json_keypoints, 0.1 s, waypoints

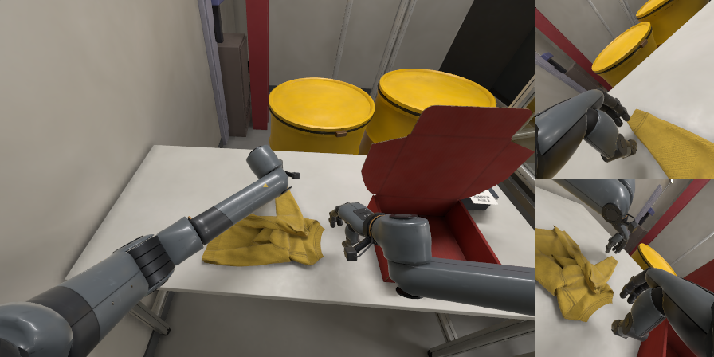R 481 -142 126, 10 3 -99, 93 34 11, 41, tips 17 18 124, 26 76 125, 6 76 125, -15 76 121. L 691 51 68, 2 -1 -100, -100 6 -2, 35, tips 17 -21 123, 26 -72 125, 6 -73 125, -15 -73 121. Base. Head 7 46. Camera 130 9 669, 69 8 -72, 12 -99 0
{"right": {"points": [468.4, -145.9, 245.5, 452.0, -152.6, 123.0, 509.2, -131.5, 129.5], "thumb": [16.6, 18.0, 123.6], "index": [26.2, 75.7, 124.7], "middle": [5.6, 75.9, 124.5], "ring": [-15.2, 76.0, 121.1]}, "left": {"points": [688.4, 52.2, 188.2, 662.9, 52.7, 67.7, 718.2, 49.6, 68.7], "thumb": [17.1, -20.6, 123.3], "index": [25.9, -72.4, 124.5], "middle": [5.6, -72.6, 124.7], "ring": [-14.9, -72.9, 121.2]}, "base": [0.0, 0.0, 0.000], "head": [0.119, 0.800]}

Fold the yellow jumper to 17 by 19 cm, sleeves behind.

{"right": {"points": [469.5, -146.2, 245.5, 452.3, -153.3, 123.1, 508.8, -131.2, 129.1], "thumb": [16.7, 17.7, 123.6], "index": [26.1, 75.8, 124.7], "middle": [5.6, 76.0, 124.5], "ring": [-14.8, 75.2, 121.0]}, "left": {"points": [703.6, 36.1, 173.3, 675.0, 37.5, 53.5, 730.6, 34.3, 53.1], "thumb": [17.2, -20.3, 123.3], "index": [25.5, -72.1, 124.5], "middle": [5.6, -72.3, 124.7], "ring": [-14.6, -72.6, 121.2]}, "base": [-0.9, 0.0, 0.000], "head": [0.112, 0.801]}
